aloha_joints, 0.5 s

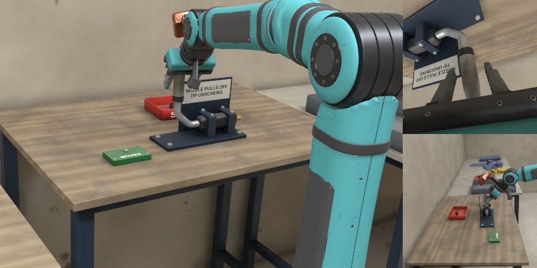R joints 16 -6 107 0 36 0, 719 -184 1003, 65 -18 -74, 27 96 0, 52. Camera -413 630 1392, 73 -58 -35, -60 -80 7
[0.273, -0.102, 1.874, -0.002, 0.627, 0.004, 0.47]

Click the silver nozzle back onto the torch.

[0.273, -0.193, 1.832, -0.001, 0.763, 0.003, 0.82]
